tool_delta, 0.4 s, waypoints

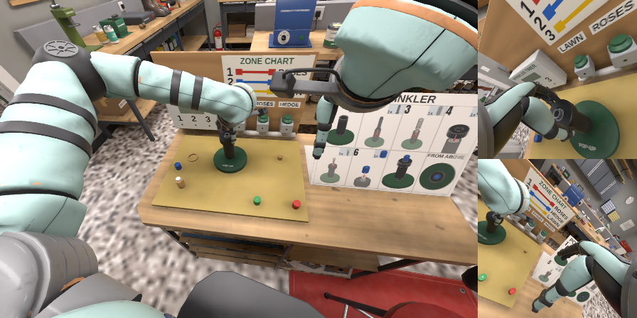R 130 207 228, 0 100 0, 34 0 94, 81, tips 13 -10 103, 18 89 104, 3 90 105. L -56 393 434, 0 100 -1, 53 0 -85, 50, tips 13 -8 105, 18 -70 105, 3 -71 105. Camera 529, -4 76 64, 100 5 0

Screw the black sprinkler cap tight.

R501500500500500500500 L500501501500500590485t500489500i500508499m500505499
